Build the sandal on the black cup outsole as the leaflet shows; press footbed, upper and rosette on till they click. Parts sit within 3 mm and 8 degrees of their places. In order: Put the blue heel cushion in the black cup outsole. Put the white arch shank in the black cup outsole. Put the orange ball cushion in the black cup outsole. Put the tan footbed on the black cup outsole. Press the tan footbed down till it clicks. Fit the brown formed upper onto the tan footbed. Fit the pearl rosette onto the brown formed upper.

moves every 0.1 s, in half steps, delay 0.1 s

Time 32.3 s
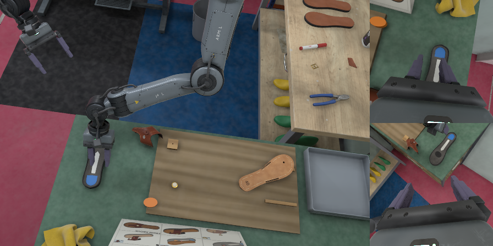C563 R409719412545578457425506434094e383643513 L450760334496582443400500507056e538682378

L589500437
L589500437497498499500
L588500435
L587500437500498500500
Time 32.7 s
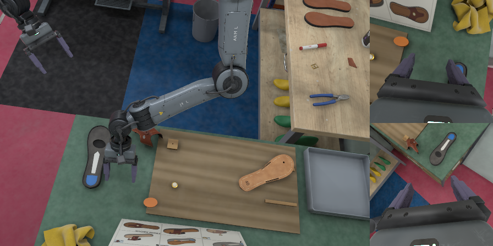C563 R409719412545578457425506434094e383643513 L470760320497581442400500506080e553679376

L587502437500498500500
L582506441
L562520456498498501500e524494501
L537534474
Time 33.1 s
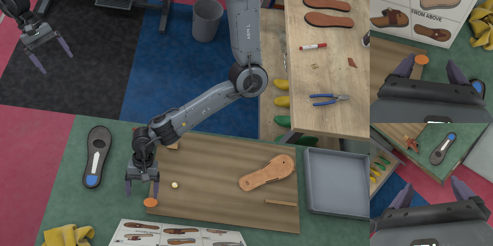C563 R409719412545578456425506434094e383644513 L488761306497581442400500504080e562676375

L514532492
L503520497499500498500
L499512498
L500508500
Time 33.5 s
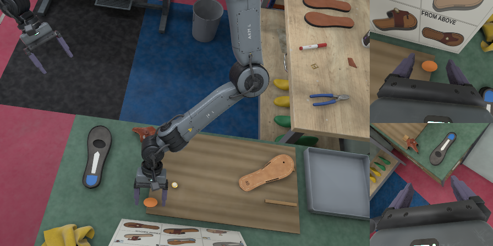C563 R409719412545578457425506434094e383644513 L491767304498581441400500504080e560677375

L501504502
hold
hold
hold
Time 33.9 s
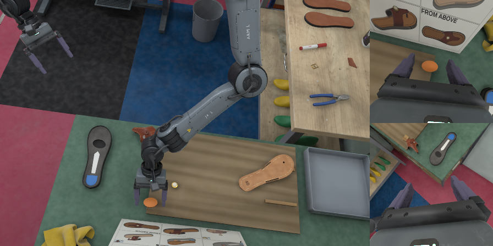C563 R409719412545578457425506434094e383644513 L491768304498581441400500504080e560677375

L501510502500498500490
L499520503
L499526503
L500526500498498501500
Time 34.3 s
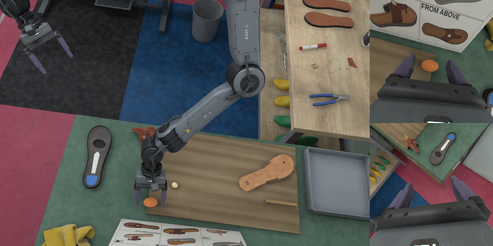C563 R409719412545578457425506434094e383644513 L491771304499581441400500503070e558678376

L500524500
L498520501
L498512501
hold
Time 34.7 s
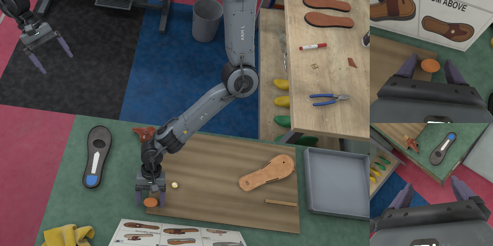C563 R409719412545578457425506434094e383644513 L491776304499580441400500502070e555679377

hold
L502498499500500500460
L502500499500500500460
L500500500500500500460
hold
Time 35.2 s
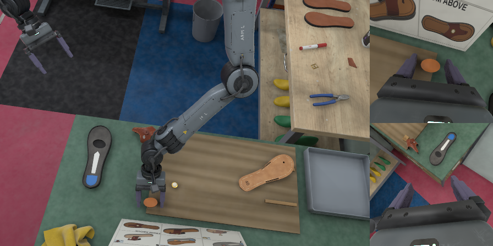C563 R409719412545578457425506434094e383644513 L491776304499580441400500502062e555679377

L500500500500500500460
L500500500500500500490
L500498500500500500490
L500486500500500500490
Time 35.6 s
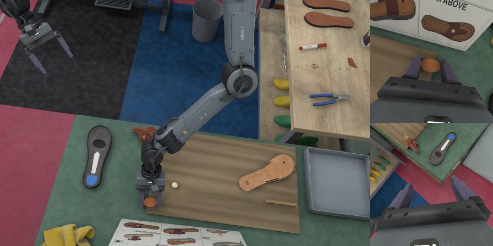C563 R409719412545578457425506434094e383644513 L491775305499580441400500502048e555679377

L500474500
L502468499
L502470499
L500482500
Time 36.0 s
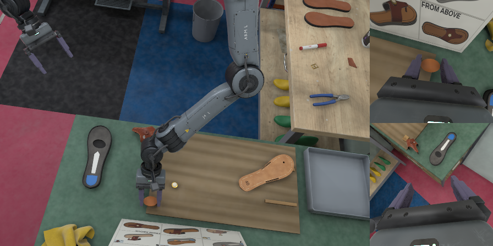C563 R409719412545578457425506434094e383644513 L491769305499580441400500502048e559677376

hold
hold
hold
L500488500500502500500
L495474504
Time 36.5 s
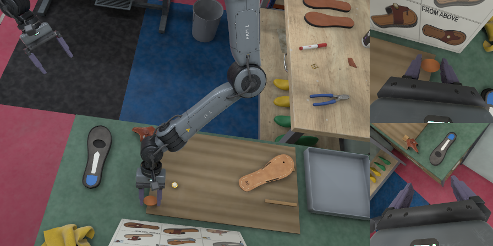C563 R409719412545578457425506434094e383644513 L491768305499580441400500502048e560677375

L480466521500504500500
L461464542500508500500
L443478562500508500500
L433492570500508500500e476514510
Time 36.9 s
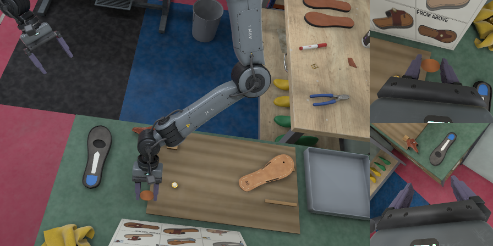C563 R409719412545578457425506434094e383644513 L485761311496580441400500507048e561676375

L427500576500510500500
L426502579500510500500
L427500576500508500500
L427500576500508500500
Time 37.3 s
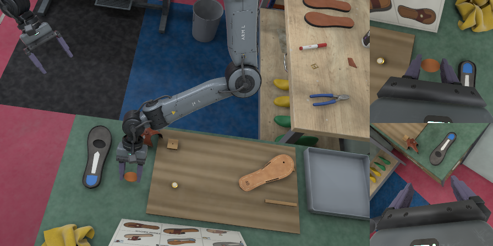C563 R409719412545578457425506434094e383643513 L469761328492580441401500514048e553679376

L427500576500510500500
L429500576502510499500
L429500576503508501500
L429504576501508502500
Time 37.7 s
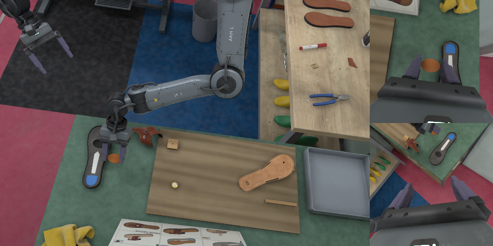C563 R409719412545578457425506434094e383643513 L454761345488581442402500521048e542681377

L432516572500510500500e438514523
L441528562500510500500
L461540543500508500500
L484542519500506500500
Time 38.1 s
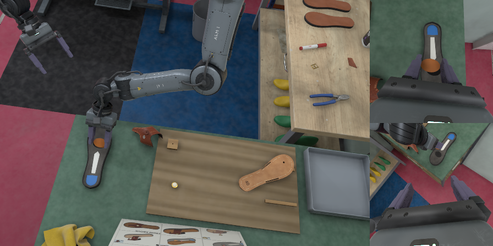C563 R409719412545578457425506434094e383644513 L440765360484581443404500527048e529684383

L496534506
L501522502
L500512500500502500500
hold
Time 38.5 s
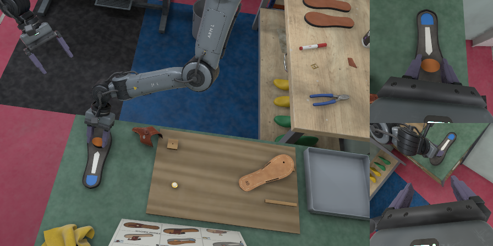C563 R409719412545578457425506434094e383644513 L439772361483581443404500529048e527685385

L500502500
hold
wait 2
L500506500
L500510500
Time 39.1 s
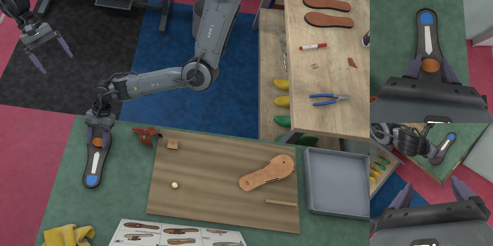C563 R409719412545578457425506434094e383644513 L439773361482581444405500530048e527685385

L500510500
L500508500
L500506500
L500506500
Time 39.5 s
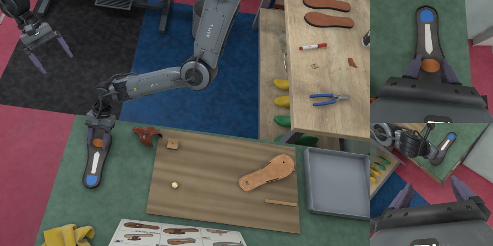C563 R409719412545578457425506434094e383644513 L439774361482581444405500530048e526685386

L500506500
hold
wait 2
L500500500500500500514
L500500500500500500511
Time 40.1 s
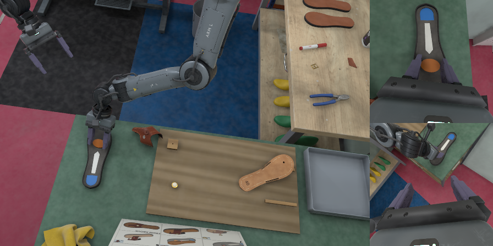C563 R409719412545578457425506434094e383644513 L439775361482581444405500530048e526685386

hold
hold
hold
hold
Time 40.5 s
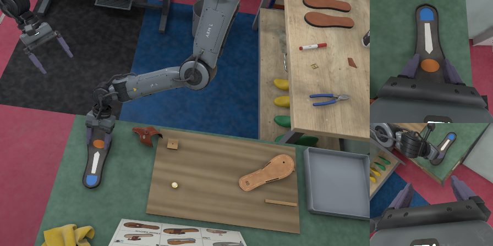C563 R409719412545578457425506434094e383644513 L439775361482581444405500530059e526685386

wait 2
L500488500500502500500
L502472499500504500500
L509450496500508500500
L520434496500512500526
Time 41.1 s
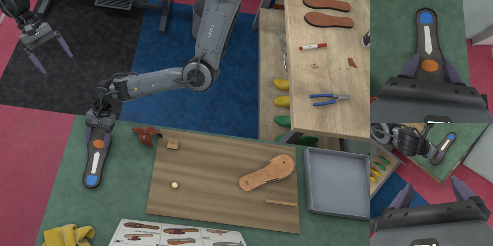C563 R409719412545578457425506434094e383644513 L439769361480581444406500533059e530684382

L548438490500514500500
L576456485501516502500
L594478482503516501500e608470470
L600494480502514499500e603466478
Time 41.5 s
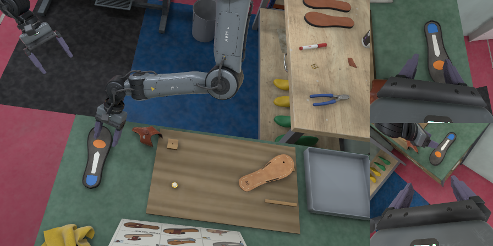C563 R409719412545578456425506434094e383644513 L454759358474581448410499543078e550678374

L600502480500514500500
L600500480501514502500
L600500480501514502500
L600502480500514500500
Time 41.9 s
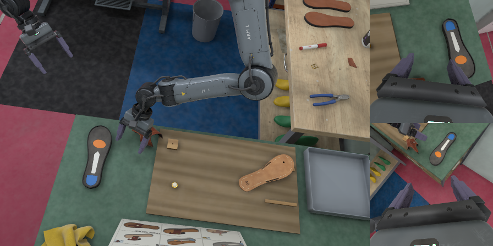C563 R409719412545578456425506434094e383644513 L476759353468581451415498553085e570667368

L598502482502514499500
L598500482503514501500
L600500480501514502500
L600502480500514500500
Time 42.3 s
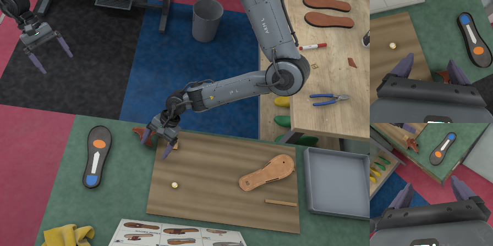C563 R409719412545578456425506434094e383644513 L498759349462581456421497562085e583652363

L598502482502514499500
L598500482502514499500
L600500482500514500500
L600500482500514500500
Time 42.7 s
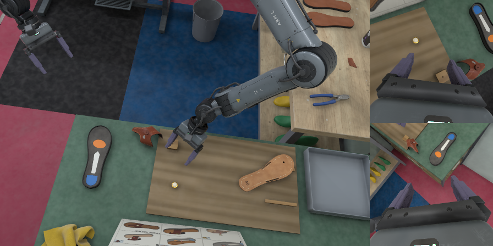C563 R409719412545578456425506434094e383644513 L520759345458582461428497570085e589638361

L600500482501514502500
L600500480501514502500
L600502480500514500500
L598502480500514500500
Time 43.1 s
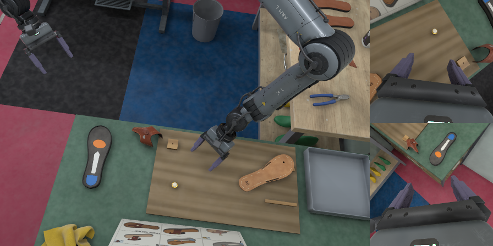C563 R409719412545578457425506434094e383644513 L542759341453582466436496577085e592629360

L598500482502514499500
L600500482502514499500
L600500482501514502500
L600500482501514502500
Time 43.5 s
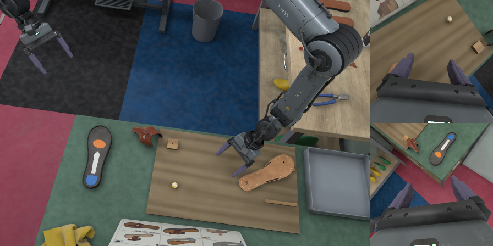C563 R409719412545578457425506434094e383644513 L564759337450582472445495584085e594627361

L601502483500514500500
L598502482500514500500
L597504483502514499500
L590510483500512500500
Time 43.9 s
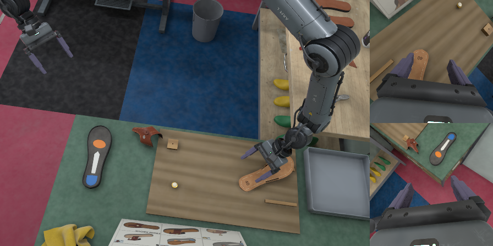C563 R409719412545578457425506434094e383644513 L586759333447582479455494589085e596633365

L564524487500510500500
L535534495500508500500
L512530497
L504520499
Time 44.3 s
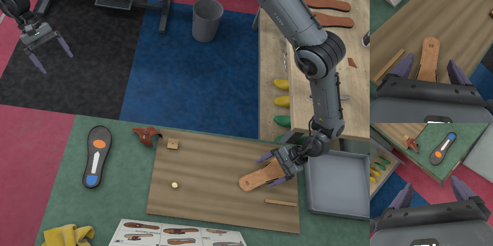C563 R409719412545578457425506434094e383644513 L595765331445582482461493592085e597647373

L501510497
L499506498
hold
hold
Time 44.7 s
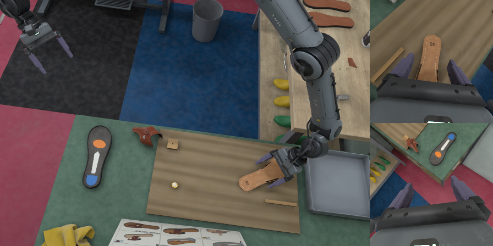C563 R409719412545578457425506434094e383644513 L595767331445582482460494592085e597649374

hold
L502500499500502500500
hold
L500506500500500500490
L499514498
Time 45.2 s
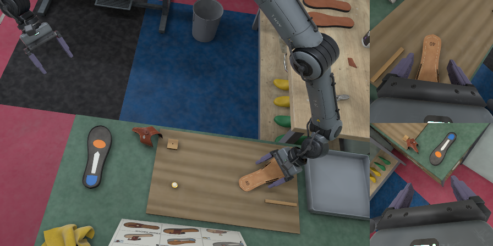C563 R409719412545578457425506434094e383644513 L595767331445582482461494592085e597650375

L498522501
L498526501
L500526500502500499500
L500524500
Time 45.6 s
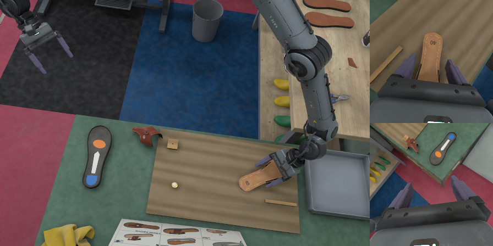C563 R409719412545578457425506434094e383644513 L595772331445582483461493592075e594658379

L500516500500500500500
L501508502
hold
hold
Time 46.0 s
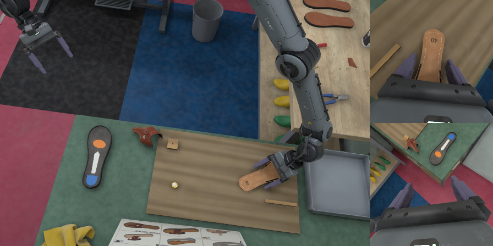C563 R409719412545578457425506434094e383644513 L595775331445582483461493592075e592661382

L500500500500500500460
L500500500500500500460
L500500500500500500460
hold
L500500500500500500460
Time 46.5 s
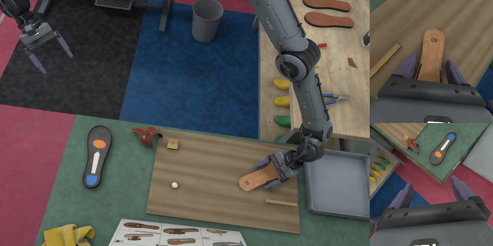C563 R409719412545578457425506434094e383644513 L595775331445582483461493592060e592661382

L500500500500500500460
L500500500500500500490
L500500500500500500490
L499492498500500500490
L499480498
